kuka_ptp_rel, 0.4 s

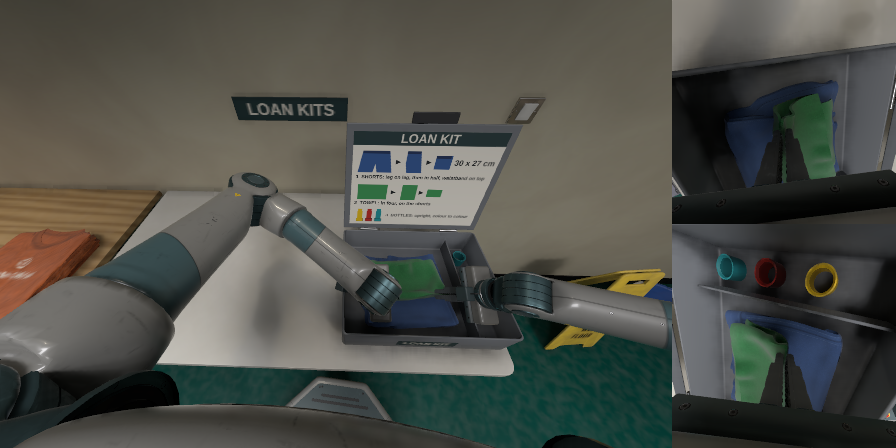R joints 58 69 -95 136 -143 56 -18, 449 -268 78, 36 24 -90, -91 -9 -39, 5. L joints 73 5 -111 122 -142 87 39, 432 -92 78, 41 -16 -90, 91 9 40, 6. Torso joints 798. Base. Head 7 49. Camera 132 7 721, 65 8 -75, 12 -99 0

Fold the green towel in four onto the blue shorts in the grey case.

R: PTP_REL {A1 -1.32, A2 -0.62, A3 -0.68, A4 -1.31, A5 0.60, A6 -0.46, A7 -0.34}
R: GRIP(0.0)
L: PTP_REL {A1 -1.21, A2 -0.03, A3 -1.18, A4 -1.13, A5 0.09, A6 -2.15, A7 0.25}
L: GRIP(7.0)
SET_torso({t1 -1.1})
